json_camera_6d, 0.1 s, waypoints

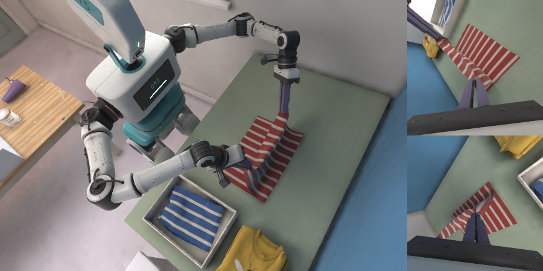R 158 106 879, 63 21 75, -76 39 52, 3. L 319 -104 962, 8 89 44, -11 -43 90, 9. Base. Camera 1004, -20 -49 -85
{"right": {"position": [0.158, 0.106, 0.879], "rotation": [0.184, 0.896, -0.403, -0.758, 0.391, 0.523], "gripper": 0.003}, "left": {"position": [0.319, -0.104, 0.962], "rotation": [-0.991, 0.116, -0.064, -0.109, -0.432, 0.895], "gripper": 0.009}, "base": [0.000, 0.000, 0.000]}

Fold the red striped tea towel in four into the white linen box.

{"right": {"position": [0.176, 0.108, 0.849], "rotation": [0.176, 0.898, -0.403, -0.752, 0.387, 0.533], "gripper": 0.006}, "left": {"position": [0.333, -0.104, 0.936], "rotation": [-0.978, 0.176, -0.112, -0.171, -0.368, 0.914], "gripper": 0.005}, "base": [0.000, 0.000, 0.000]}
